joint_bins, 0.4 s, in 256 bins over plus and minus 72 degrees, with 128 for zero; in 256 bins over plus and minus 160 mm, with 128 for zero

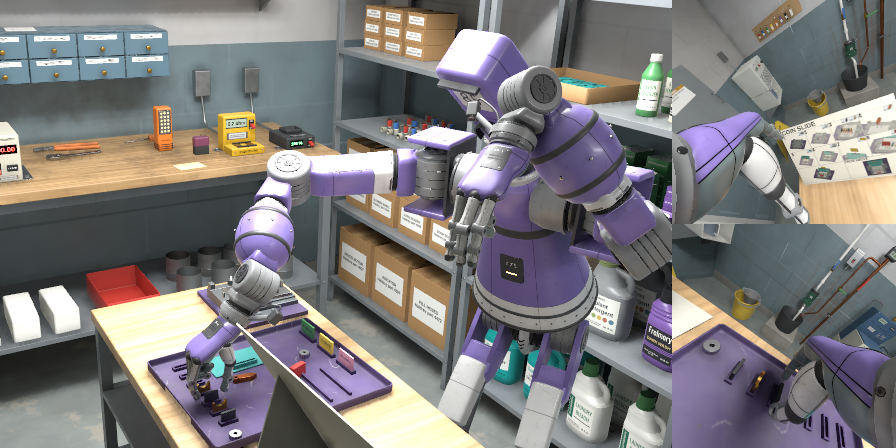R joints 116 57 -115 88 49 -48 78, 599 -358 36, 0 0 -100, 92 -39 0, 25, tips 15 19 124, 15 74 126, 6 44 74, -10 41 66. L joints 125 25 -47 85 58 -114 43, 569 123 454, 0 0 -100, -100 0 0, 96, tips 15 12 123, 21 -106 124, 4 -106 125, -13 -107 122. Torso joints 416. Base. Camera 1483 503 834, -78 -52 -35, -57 82 4

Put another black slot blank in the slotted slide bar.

127 128 128 128 127 128 128 57 128 131 128 128 125 128 128 128 128 128 128 128 128 128 128 128 128 128 128 255 128 128 128 128 128 128 128 128 128 128 128 128 128 128 128 128
